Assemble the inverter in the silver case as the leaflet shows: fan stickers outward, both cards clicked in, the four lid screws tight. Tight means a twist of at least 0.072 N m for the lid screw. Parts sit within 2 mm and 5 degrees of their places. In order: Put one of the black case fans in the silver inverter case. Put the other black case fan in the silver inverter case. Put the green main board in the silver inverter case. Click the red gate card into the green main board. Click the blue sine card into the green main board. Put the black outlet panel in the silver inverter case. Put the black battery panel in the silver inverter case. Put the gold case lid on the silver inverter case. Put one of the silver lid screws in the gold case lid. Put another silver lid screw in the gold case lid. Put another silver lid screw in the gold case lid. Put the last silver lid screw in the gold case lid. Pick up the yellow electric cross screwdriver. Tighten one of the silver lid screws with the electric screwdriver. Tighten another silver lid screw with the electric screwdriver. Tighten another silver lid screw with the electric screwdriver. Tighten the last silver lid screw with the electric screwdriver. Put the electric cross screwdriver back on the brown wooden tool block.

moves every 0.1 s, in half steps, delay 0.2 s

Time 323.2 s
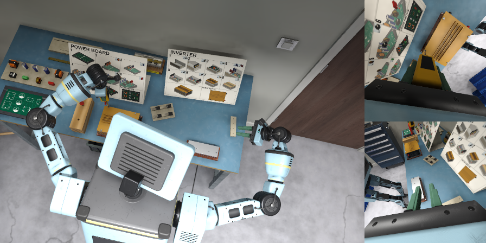C570 R589872374423557527533500594021e611855286 L423877420498600500507500400042e367835370

L500506500
L500506500
L500508500
hold
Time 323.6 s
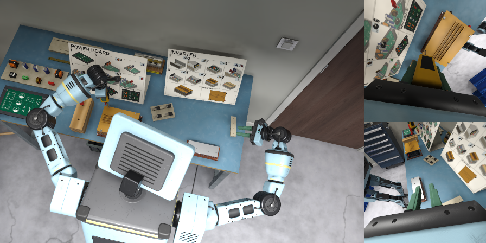C570 R589872374423557527533500594021e611855286 L423879421498600500507500400042e367836370

hold
hold
L500510500
L500512500
